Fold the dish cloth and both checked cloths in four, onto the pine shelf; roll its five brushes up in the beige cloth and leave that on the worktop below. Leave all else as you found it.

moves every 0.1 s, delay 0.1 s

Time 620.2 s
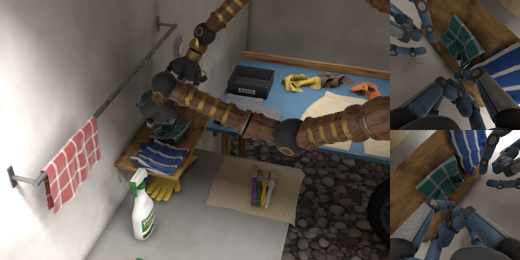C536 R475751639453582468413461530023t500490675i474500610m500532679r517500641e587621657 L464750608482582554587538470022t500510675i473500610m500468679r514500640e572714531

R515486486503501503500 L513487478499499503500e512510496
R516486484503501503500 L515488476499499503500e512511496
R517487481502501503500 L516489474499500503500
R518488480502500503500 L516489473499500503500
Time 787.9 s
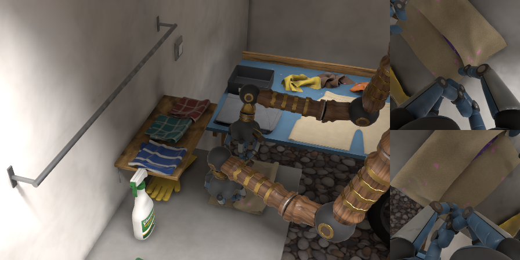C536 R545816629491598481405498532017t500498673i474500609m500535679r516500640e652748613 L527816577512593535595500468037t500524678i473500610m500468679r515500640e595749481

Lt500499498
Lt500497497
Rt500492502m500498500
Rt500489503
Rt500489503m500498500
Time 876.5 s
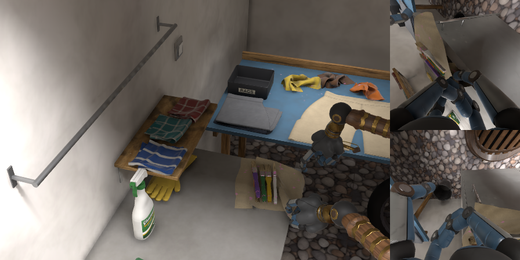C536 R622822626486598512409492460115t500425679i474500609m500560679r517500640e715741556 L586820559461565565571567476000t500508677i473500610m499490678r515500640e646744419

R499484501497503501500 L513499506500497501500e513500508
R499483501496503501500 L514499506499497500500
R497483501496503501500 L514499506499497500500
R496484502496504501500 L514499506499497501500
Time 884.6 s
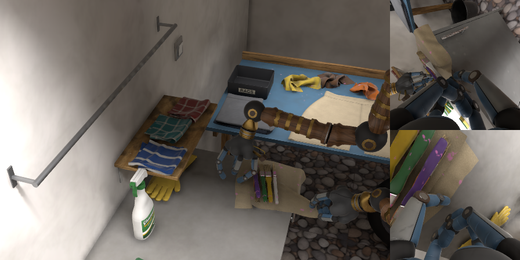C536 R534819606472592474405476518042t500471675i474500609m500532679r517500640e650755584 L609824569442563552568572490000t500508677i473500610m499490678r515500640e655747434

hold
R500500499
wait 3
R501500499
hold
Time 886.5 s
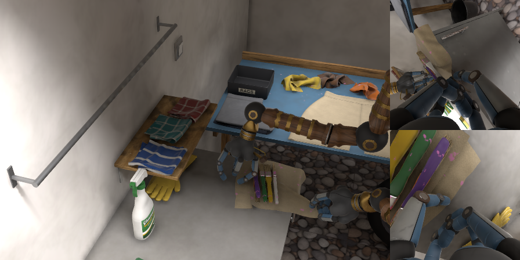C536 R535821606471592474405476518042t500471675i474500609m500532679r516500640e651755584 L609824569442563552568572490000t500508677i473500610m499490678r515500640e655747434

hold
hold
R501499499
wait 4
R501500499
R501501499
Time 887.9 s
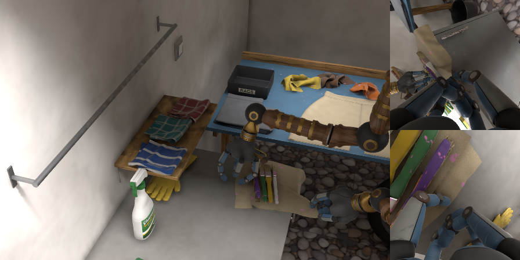C536 R535821605472592474405476518041t500472673i474500609m500532679r517500640e651755584 L609824569442563552568572490000t500508677i473500610m499490678r515500640e655747434

Rt500501498
R501499499t500500498
R501500499
R501501499t500500498
Rt500501498
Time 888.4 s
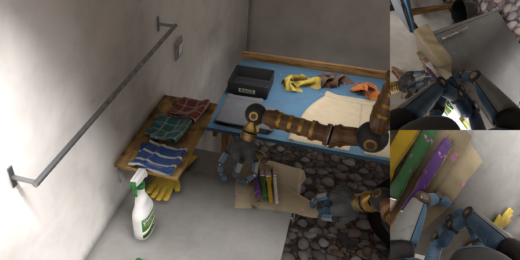C536 R535822605471592474405476518040t500473670i474500609m500532679r517500640e651755584 L609824569442563552568572490000t500508677i473500610m499490678r515500640e655747434

Rt500502498
Rt500502497
Rt500502497
Rt500502497
R499498500t500502497
R496495500t500502498
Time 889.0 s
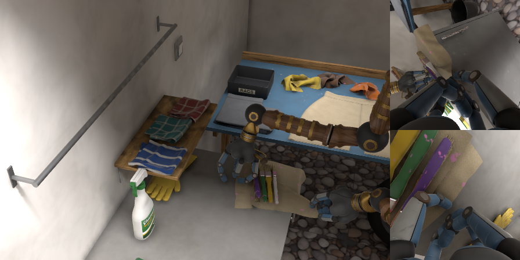C536 R535822605471592474405476518037t500476665i474500609m500532679r517500640e651755584 L609824569442563552568572490000t500508677i473500610m499490678r515500640e655747434

R495493500
R494492500
R495493500
hold
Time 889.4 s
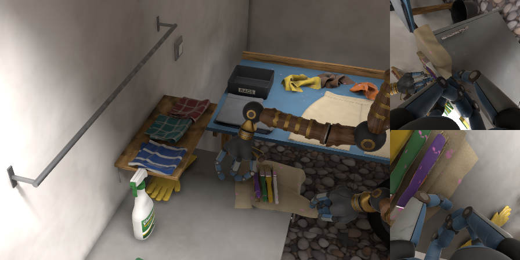C536 R532819606471592474405475518035t500478663i474500609m500532679r517500640e649754585 L609824569442563552568572490000t500508677i473500610m499490678r515500640e655747434

Rt500500501
hold
Rt500499501
Rt500490502m500494501
hold
Rt500490502m500494500
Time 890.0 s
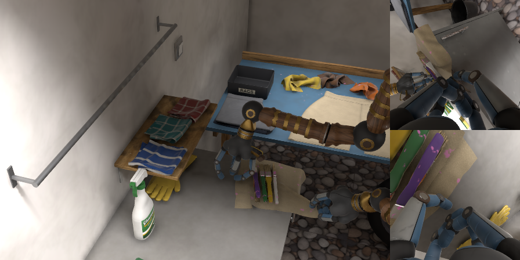C536 R532819606471592474405476518035t500477664i474500609m500532679r517500640e649754585 L609824569442563552568572490000t500508677i473500610m499490678r515500640e655747434

Rm500494500
Rt500497501m500494500
Rt500498501m500494500
Rt500499502m500494500
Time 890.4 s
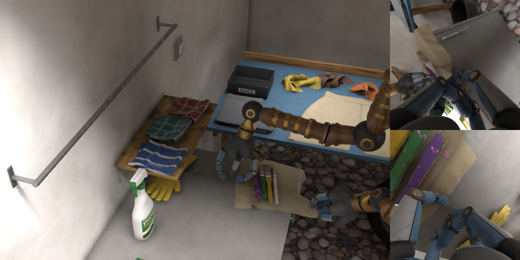C536 R532819606471592474405476518040t500466666i474500609m500525680r517500640e649754585 L609824569442563552568572490000t500508677i473500610m499490678r515500640e655747434

Rt500499502m500494500
Rt500499502m500494499
Rt500499502
Rt500498502
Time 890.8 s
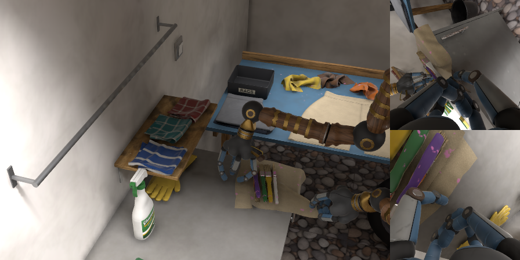C536 R532819606471592474405476518034t500464669i474500609m500518680r517500640e649754585 L609824569442563552568572490000t500508677i473500610m499490678r515500640e655747434

Rt500498503
Rt500498503
Rt500497503
Rt500497503
Rt500497502
Rt500498502
hold
R501500500500500501500t500499501
R503502499501500502500
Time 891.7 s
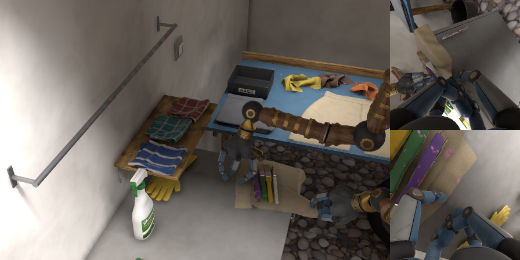C536 R532819606471592474405475518038t500458676i474500609m500515679r517500640e649754585 L609824569442563552568572490000t500508677i473500610m499490678r515500640e655747434

R504502499501501503500
hold
R501500499500500501500t500501498
Rt500500497
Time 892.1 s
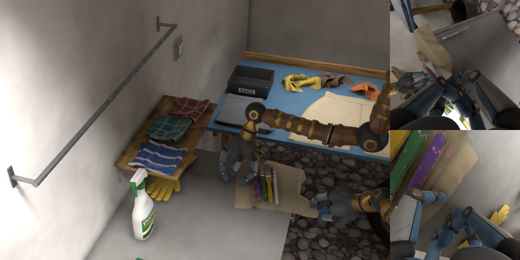C536 R533820606468592475406473518037t500459676i474500609m500515679r517500640e651755584 L609824569442562552568572490000t500508677i473500610m499490678r515500640e655747434

hold
Rt500499500
Rt500499502
Rt500499503
R501500499
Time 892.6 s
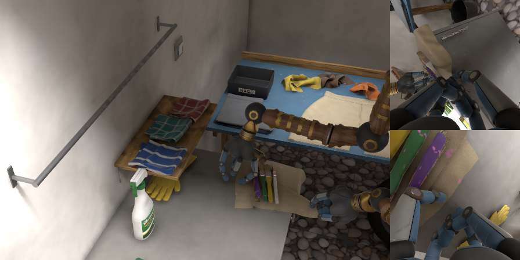C536 R533820606468591475406472518037t500458674i474500609m500515679r517500640e651755584 L609824569442563552568572490000t500508677i473500610m499490678r515500640e655747434

R501502500t500500501
Rt500502499
Rt500502498
Rt500502497
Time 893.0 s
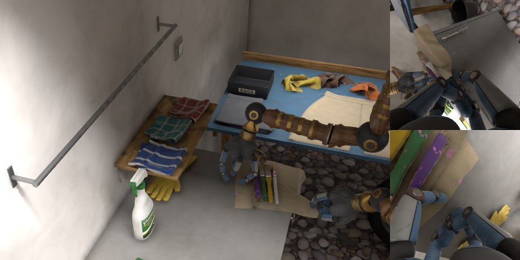C536 R533820606469592475406473518036t500460675i474500609m500515679r517500640e651755584 L609824569442562552568572490000t500508677i473500610m499490678r515500640e655747434

Rt500501497
R501500499t500499500
R501500499t500497503
R501500499t500496504
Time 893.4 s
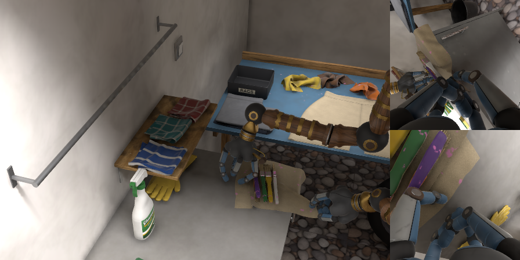C536 R533821606468591475406472518034t500462671i474500609m500515679r517500640e651755584 L609824569442563552568572490000t500508677i473500610m499490678r515500640e655747434

R501501499t500496504
Rt500494504
Rt500493504
Rt500492503
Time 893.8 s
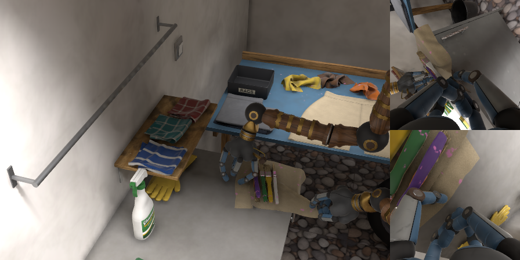C536 R533821606469592475406473518034t500462674i474500609m500515679r517500640e651755584 L609824569442562552568572490000t500508677i473500610m499490678r515500640e655747434

Rt500492502
Rt500493500
R499503498t500494499 L500499498500501500500
R497502499t500495499 L499498496
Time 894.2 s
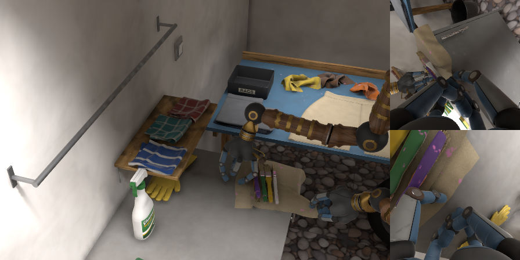C536 R533821606469592475406473518035t500460673i474500609m500515679r517500640e651755584 L609824569442563552568572490000t500508677i473500610m499490678r515500640e655747434

R495501499t500497500 L498498494500502499500
R494501499t500501502 L498498494
R493501499t500504504 L496498494501502500500
R492501499t500506505 L495498493501502500500
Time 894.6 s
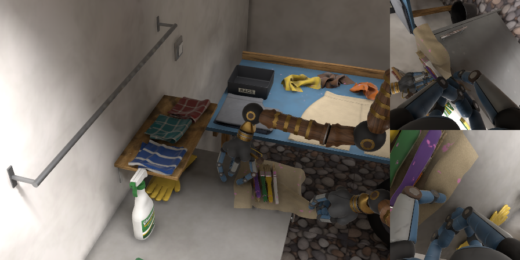C536 R530821606469592475405473518036t500460671i474500609m500515679r516500640e649754585 L607823567444563553569572488000t500508677i473500610m499490678r515500640e656746431

R492501499t500504506 L496498492500503499500
R491501499t500498506 L496498492500503499500
R491501499t500491505 L495498492500503499500
R491502499t500486502 L494498492500503500500
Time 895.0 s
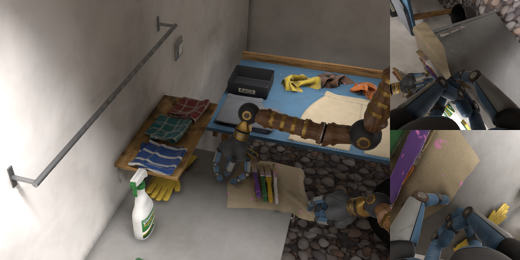C536 R526820606469592475405473518028t500467676i474500609m500515679r517500640e646754586 L605822564447564556569571485000t500508677i473500610m499490678r515500640e656745427

R491503498500501501500t500490499 L493498492500502500500
R491503497500502501500t500490499 L493499492501502500500
R491503497500502501500t500490499 L492499493501502499500
R491502497500502501500t500492498 L491498493500503499500
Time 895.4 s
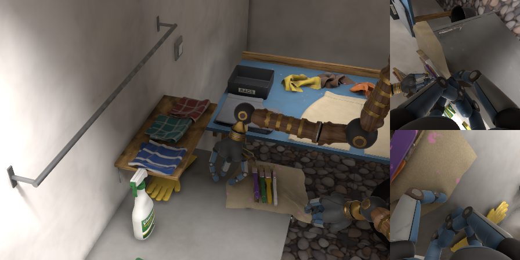C536 R523820606469592475406473520036t500459674i474500609m500515679r517500640e642753587 L602822561449564558569570483000t500508677i473500610m499490678r515500640e655744423

R492502497500502501500t500497498 L492498493500503500500
R492502496500502502500t500505499 L492499493501502500500
R492501497501503502500t500511501 L492499494501502500500
R493500497t500507504 L491498494500502500500
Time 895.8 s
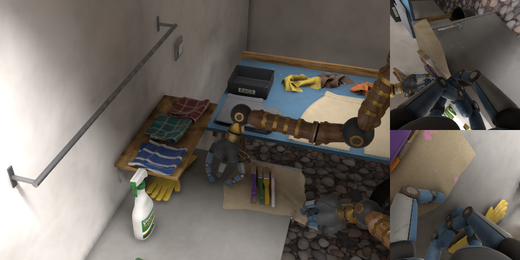C536 R519821605468592476406473522040t500456670i474500609m500515679r517500640e640752587 L598821558452564560569570481000t500508677i473500610m499490678r515500640e652743419

R494500497500502501500t500504503 L492498495500502500500
R495500498 L492499495500502500500
R495500498500502501500 L492499496500502500500
R496500498 L493499497501502500500
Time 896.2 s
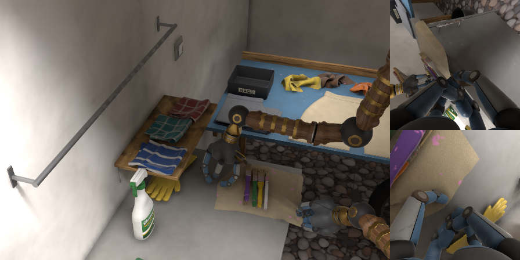C536 R516821604467592477407473525032t500464673i474500609m500515679r517500640e638752587 L594821556455564562568570478000t500508677i473500610m499490678r515500640e649742417

R497500498500501500500 L494499497501502500500
R497500498500501500500 L494499497
R497500498 L495499497500501499500
R498500499500501501500 L496500498
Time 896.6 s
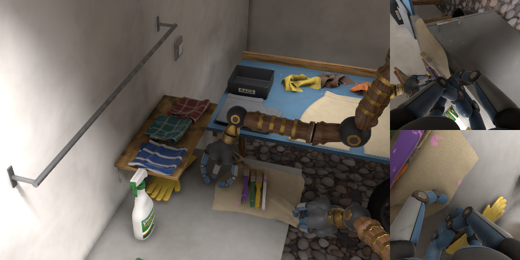C536 R514821603467592478408473527031t500464673i474500609m500515679r517500640e637752588 L591821555456563564568570477000t500508677i473500610m499490678r515500640e646742415

L497500499500501500500
hold
hold
Lt500511503m501494501
hold
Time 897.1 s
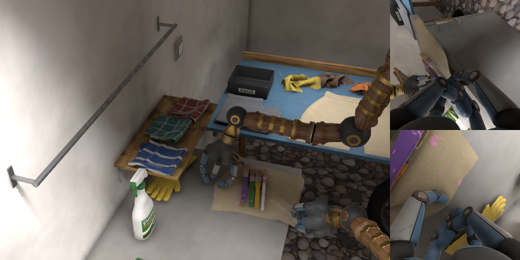C536 R513821603466591478408473528031t500464673i474500609m500515679r517500640e637752588 L589821554458564564568569477000t500508677i473500610m499490678r515500640e644742414

Lt500511503
Lt500511502m500494501
Lt500511502m500495500
Lt500511501
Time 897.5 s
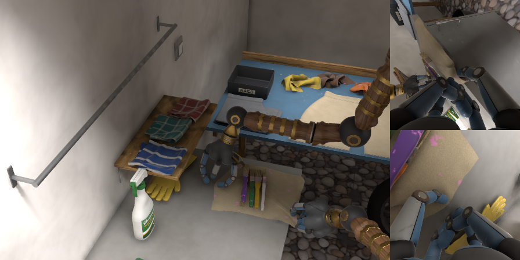C536 R513821603466591478408473528031t500465673i474500609m500515679r517500640e637752588 L589821554457564564568569477017t500520680i473500610m500484679r515500640e644742414

Lt500511501
Lt500511500
Lt500511500
Lt500511500
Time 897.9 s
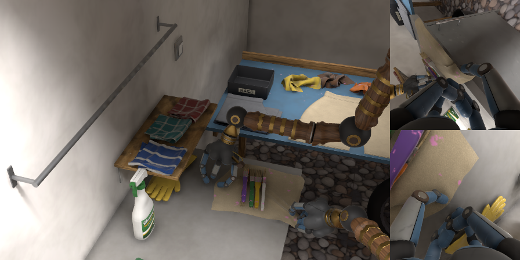C536 R513821603466591478408473528031t500465673i474500609m500515679r517500640e637752588 L589821554457564564568569477033t500533682i473500610m500481679r515500640e644742414

Lt500511499
Lt500509499
Lt500504498
Lt500499498
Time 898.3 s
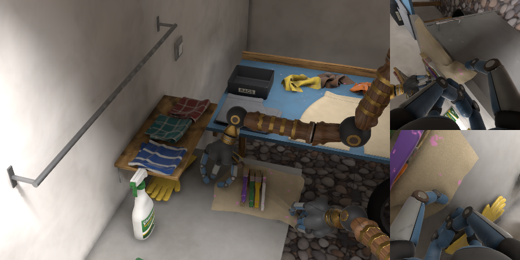C536 R513821603466591478408473528031t500465673i474500609m500515679r517500640e637752588 L589821554457564564568569477048t500548681i473500610m500480679r515500640e644742414

Lt500496497
L505499497t500495497
R501498499 L510499495t500495497
R501497499 L513498494
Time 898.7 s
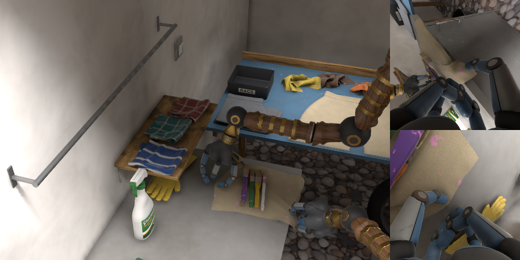C536 R513821603466591478408473528031t500465673i474500609m500515679r517500640e637752588 L589821554457564564568569477046t500546678i473500610m500480679r515500640e645742414

R500497500 L513497494
R501496500 L509496495e501497494
R502494500 L505494496499499498500e495498495
R502493502 L500489498498499497500
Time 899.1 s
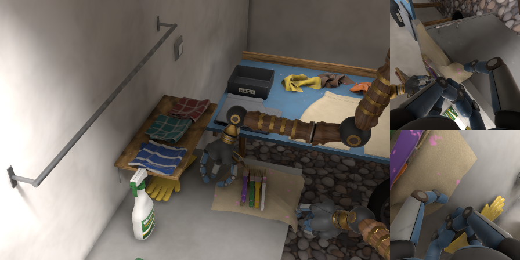C536 R513820603466591478408472528032t500464674i474500609m500515679r517500640e637752587 L594820552457564564568569477042t500542676i473500610m500480679r515500640e647740411

R503492503 L498483499498499496500
R505491504 L496479500498499496500
R507490505 L496476500497499496500
R508491506 L495477501497499495500
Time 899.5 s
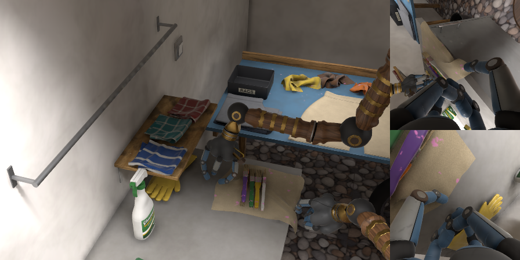C536 R514817604466591478408472528032t500464674i474500609m500515679r517500640e638752587 L594813551460568562572564476042t500542676i473500610m500480679r515500640e644739409

R508493507 L494480502497499495500
R508495508 L492486503497498496500
R508497507 L490493504498498496500e489506508
R508499507500501500500 L488496505498499496500
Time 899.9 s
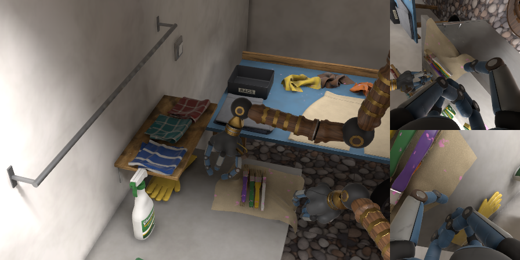C536 R518814607466591478408472528032t500464674i474500609m500515679r517500640e640752587 L591804551464573558577558474042t500542676i473500610m500480679r515500640e640741410

R508499508 L486496505498499495500
R509498509 L482497506497499495500
R510498509 L478497507497499496500
R510499509500501500500 L476497508497499496500
